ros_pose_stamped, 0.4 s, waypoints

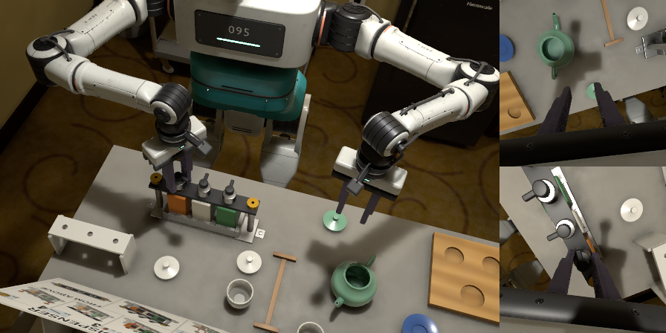R 427 -68 139, 0 0 -100, 79 -62 0, 31. L 440 320 182, 0 0 -100, -24 -97 0, 42. Base. Camera 1049 179 1110, -58 -8 -81, -21 98 5
right_pose: {position: {x: 0.4274, y: -0.0681, z: 0.1387}, orientation: {x: 0.899, y: 0.437, z: 0.000, w: 0.002}}
right_gripper: {position: 0.0309}
left_pose: {position: {x: 0.4399, y: 0.3203, z: 0.1819}, orientation: {x: 0.993, y: -0.119, z: 0.000, w: 0.002}}
left_gripper: {position: 0.0424}
base: {forward: 0.0000, left: 0.0000, turn_left: 0.000}

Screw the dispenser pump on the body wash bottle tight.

right_pose: {position: {x: 0.4275, y: -0.0684, z: 0.1374}, orientation: {x: 1.000, y: 0.006, z: 0.001, w: 0.000}}
right_gripper: {position: 0.0002}
left_pose: {position: {x: 0.4399, y: 0.3202, z: 0.1822}, orientation: {x: 0.993, y: -0.119, z: 0.000, w: 0.002}}
